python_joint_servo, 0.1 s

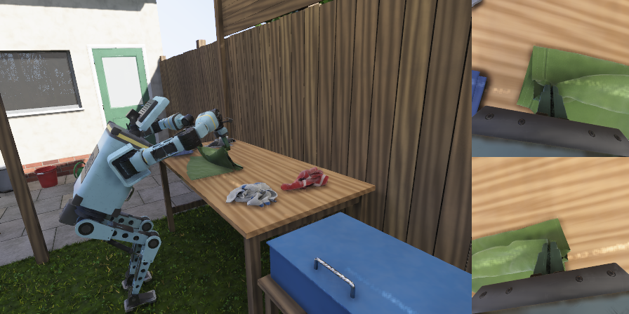R joints 150 33 -94 78 92 -87 46, 666 -215 379, 37 0 -93, -2 -100 0, 4. L joints 143 33 -91 92 86 -85 57, 630 162 318, 37 -1 -93, -3 -100 0, 3. Torso joints 246. Base. Camera -64 -1702 776, 45 85 -28, 87 -48 -6
right.servo_j([2.610, 0.580, -1.642, 1.364, 1.598, -1.519, 0.798])
right.gripper.move(0.004)
left.servo_j([2.489, 0.584, -1.591, 1.601, 1.495, -1.488, 0.997])
left.gripper.move(0.003)
torso.move(0.246)
base.move(0.000, 0.000, 0.000)

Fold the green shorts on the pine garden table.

right.servo_j([2.610, 0.578, -1.642, 1.360, 1.599, -1.521, 0.796])
right.gripper.move(0.000)
left.servo_j([2.489, 0.583, -1.591, 1.598, 1.496, -1.489, 0.996])
left.gripper.move(0.001)
base.move(-0.001, 0.000, 0.000)
